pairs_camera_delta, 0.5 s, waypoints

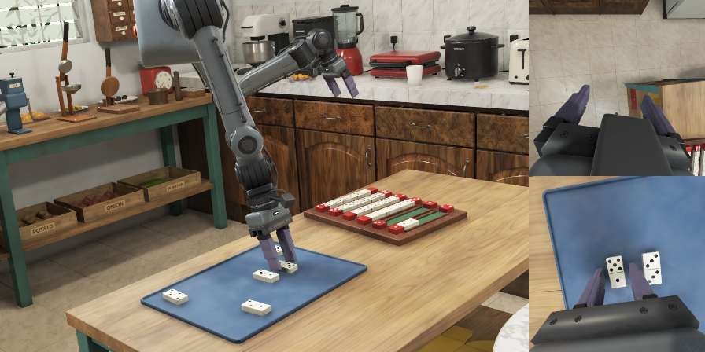R 40 188 1521, 31 95 6, -65 26 -72, 44. L 279 -287 2365, 47 80 37, 48 12 -87, 94. Base. Camera 1434, -8 -96 -27

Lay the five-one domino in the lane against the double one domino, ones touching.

R: position x=+1 y=+0 z=+0 grip=-44 | L: position x=+0 y=+0 z=+0 | base forward=+0 left=+0 turn_left=+0.0
